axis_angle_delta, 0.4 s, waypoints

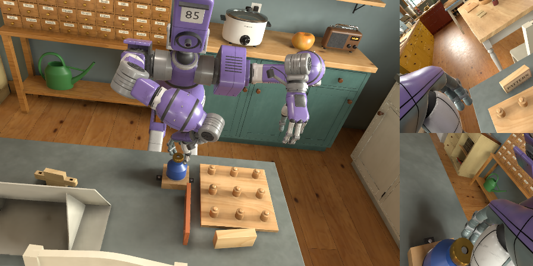R 411 5 124, -1 0 -100, -73 -69 0, 46, tips 15 16 124, 23 78 125, 6 77 125, -10 40 66. L 460 331 306, 0 0 -100, -100 -9 0, 46, tips 15 -16 125, 24 -77 126, 7 -77 126, -10 -40 66. Base. Camera 1216 -57 888, -77 12 -62, 4 99 14

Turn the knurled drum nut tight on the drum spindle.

right position: -0.2 0.0 0.1; rotation: 0.00 0.00 1.00 48.7; gripper: 4.6; thumb: 0.0 0.0 0.0; middle: 0.0 0.0 0.0; ring: 0.0 0.0 0.0
left position: 0.0 -0.1 0.0; gripper: 4.6; thumb: 0.0 0.0 0.0; ring: 0.0 0.0 0.0
